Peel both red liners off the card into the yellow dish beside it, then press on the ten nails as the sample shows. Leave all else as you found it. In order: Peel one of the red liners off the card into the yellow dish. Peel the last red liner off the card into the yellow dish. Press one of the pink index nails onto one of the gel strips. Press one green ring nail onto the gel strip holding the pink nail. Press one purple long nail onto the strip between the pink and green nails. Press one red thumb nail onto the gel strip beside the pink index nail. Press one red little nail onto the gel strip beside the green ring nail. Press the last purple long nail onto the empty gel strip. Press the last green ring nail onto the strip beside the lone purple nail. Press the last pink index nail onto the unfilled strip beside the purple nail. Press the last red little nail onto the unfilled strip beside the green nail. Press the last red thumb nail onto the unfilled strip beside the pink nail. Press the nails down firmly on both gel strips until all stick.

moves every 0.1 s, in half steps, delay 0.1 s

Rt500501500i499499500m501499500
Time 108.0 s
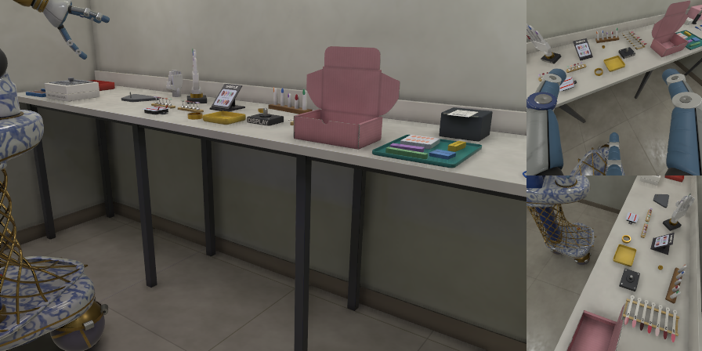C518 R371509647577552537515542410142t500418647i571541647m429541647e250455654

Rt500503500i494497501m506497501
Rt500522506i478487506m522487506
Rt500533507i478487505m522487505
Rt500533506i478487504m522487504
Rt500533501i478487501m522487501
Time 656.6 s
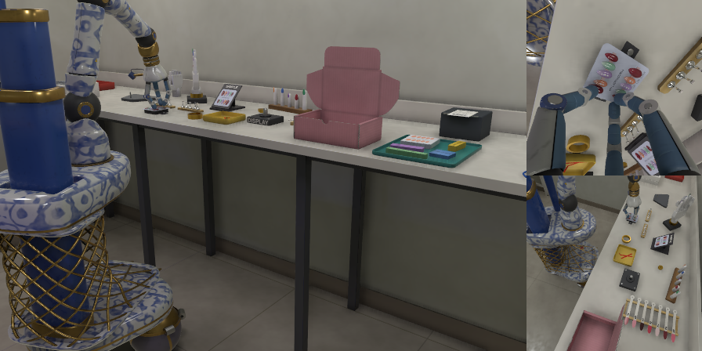C518 R399578733512598516560480577018t500466647i507504647m493504647e371483651

Rt500500499
Rt500498499
R500500500t500497500
R499494502t500496500
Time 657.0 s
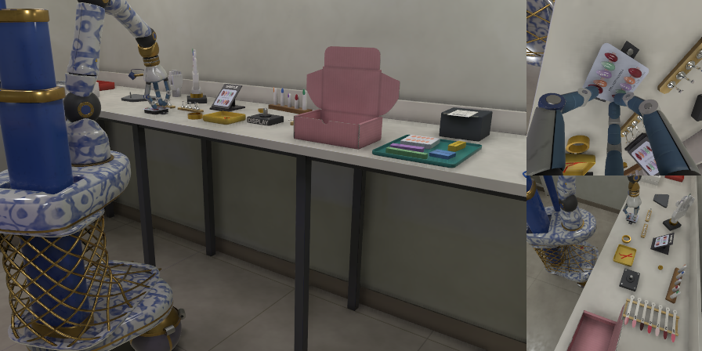C518 R399578733512598516560480577018t500465645i507504647m493504647e371483651

R500488504t500496501
R503490515t500499501
R505498525t500501501
R506504528e531508518
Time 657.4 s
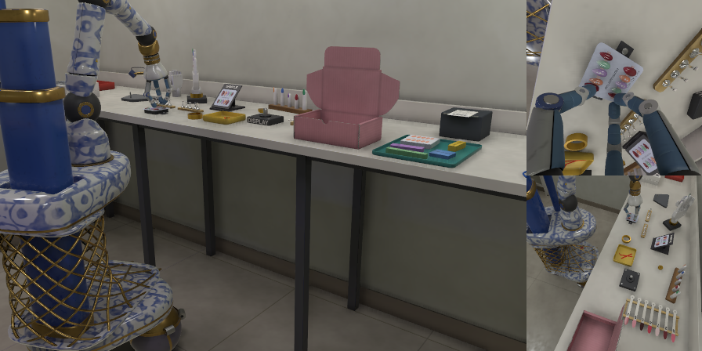C518 R400576736512598517560480577020t500463647i507504647m493504647e373484653

R503504524t500502500
R503508515t500501500
R499512506
hold
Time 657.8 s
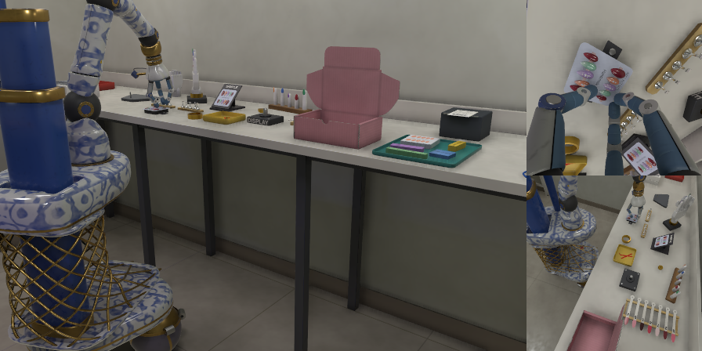C518 R400578739512598516560480577019t500464647i507504647m493504647e377485655

R499502497
R497500496
R497500496
R497500496
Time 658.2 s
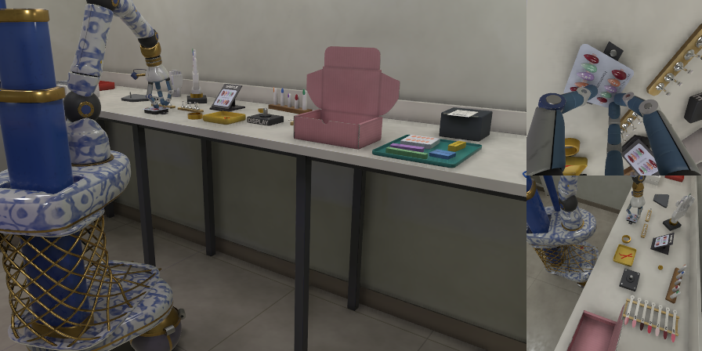C518 R400578739512598517560480577019t500464647i507504647m493504647e377485655

hold
hold
Rt500500499
Rt500501499
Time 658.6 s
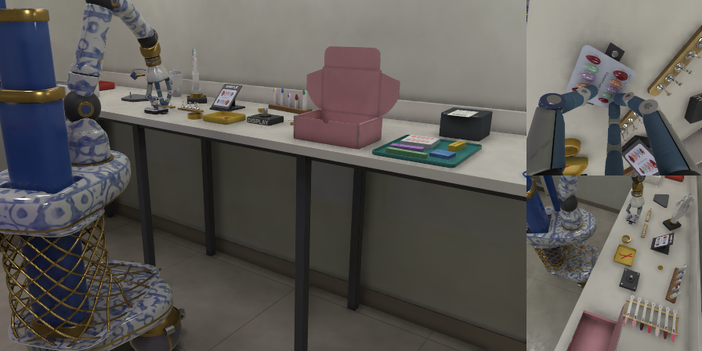C518 R399578739512598517560480577019t500464647i507504647m493504647e376485655

hold
Rt500500501
Rt500499501
hold
hold
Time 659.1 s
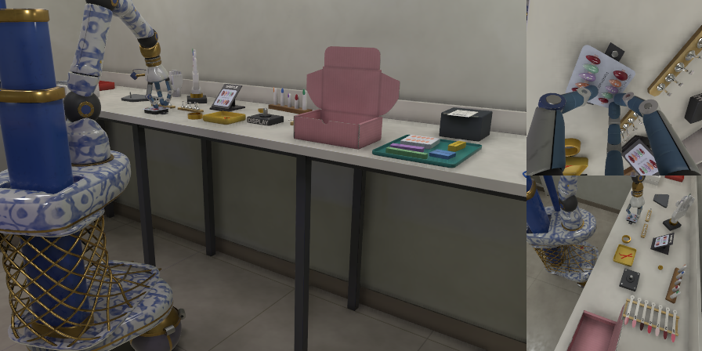C518 R399578739512598517560480577019t500465647i507504647m493504647e376485655

hold
R502498501
R501496503
R501494503
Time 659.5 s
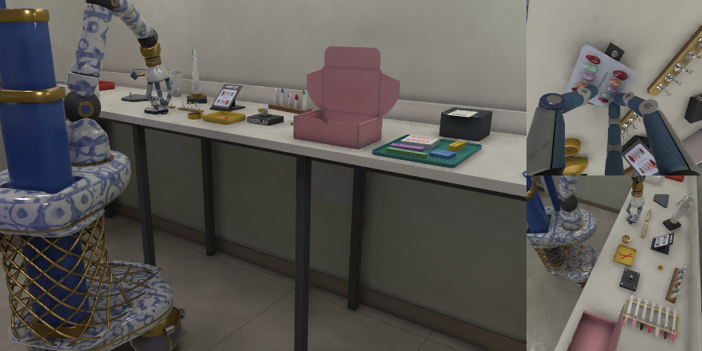C518 R400578739512598517560480577019t500464647i507504647m493504647e376485655

R502494501
R502494501
hold
hold
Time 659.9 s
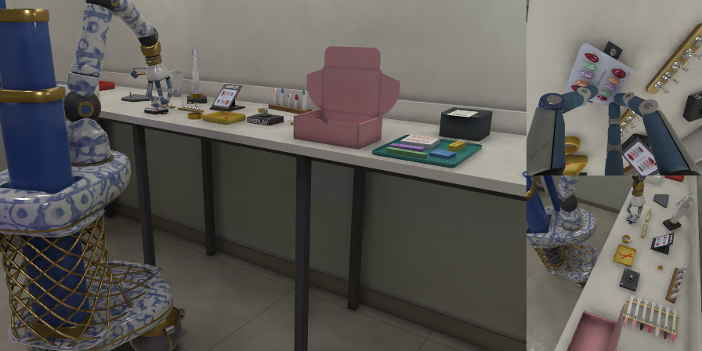C518 R400577739512598517560480577019t500464647i507504647m493504647e376485655

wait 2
R497498492
R498498483
R497498480
R497502485
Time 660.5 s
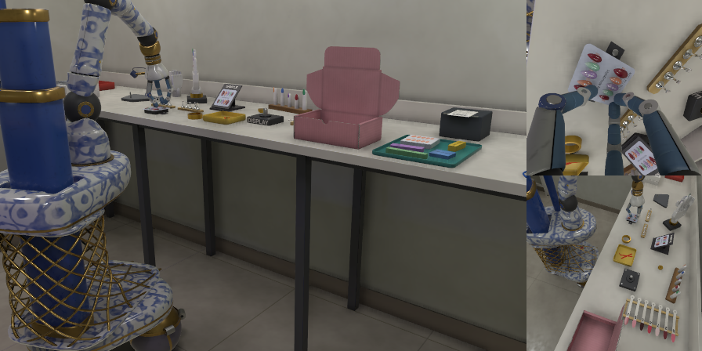C518 R400577737512598517560480577019t500464647i507504647m493504647e374484653

R497504489
R498506495
R500504500
R499502502
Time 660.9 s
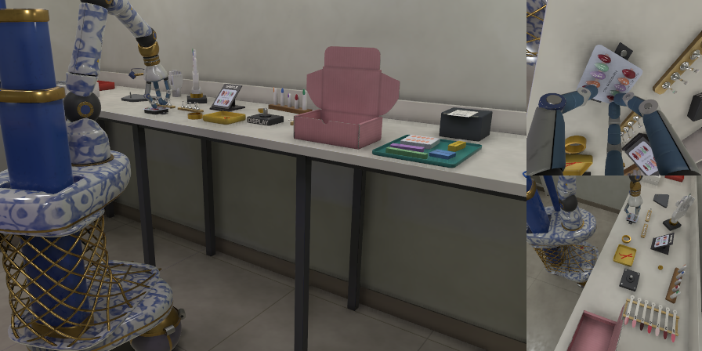C518 R399577735512598517560480577019t500465647i507504647m493504647e373483652

R498502504
hold
Rt500500499
hold
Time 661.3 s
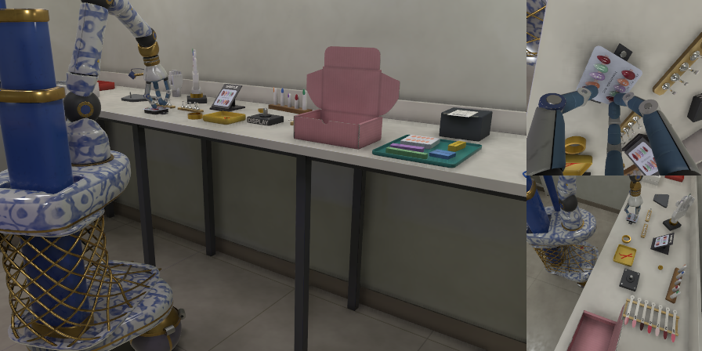C518 R399578735512598516560480577019t500465646i507504647m493504647e373484652

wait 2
Rt500500501
hold
Rt500500502
Rt500500502
hold
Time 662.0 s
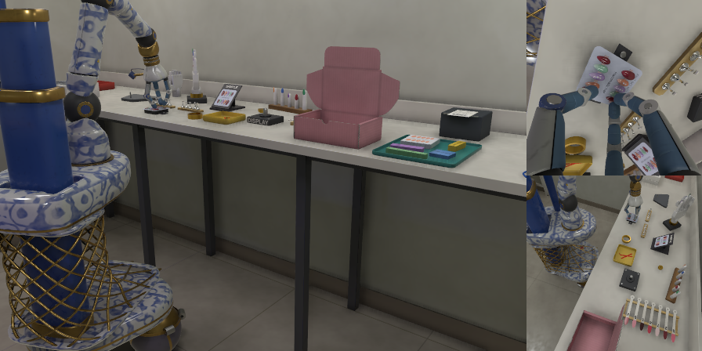C518 R399577735512598516560480577018t500465647i507504647m493504647e373484652

R499498502t500499500
R498494504
R496498503t500498498
R497502501t500499499
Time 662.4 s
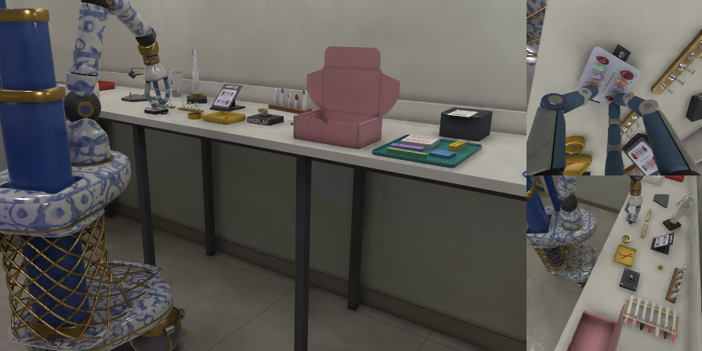C518 R398577736512598517560480577019t500464647i507504647m493504647e373484652

R500506500
R500504500
R500504500
Rt500501501
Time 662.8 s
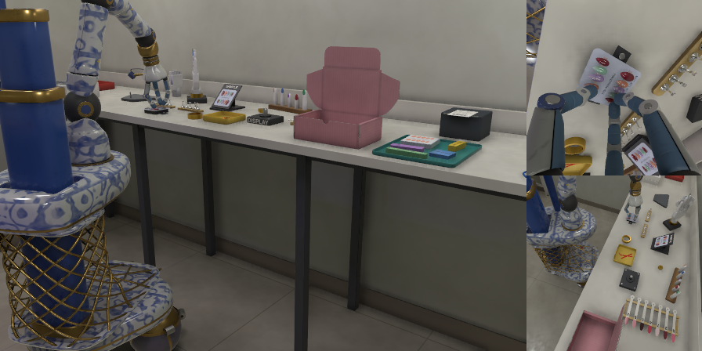C518 R398578736512598516560480577019t500464646i507504647m493504647e374484653

Rt500501501
R499504502t500502501
hold
hold
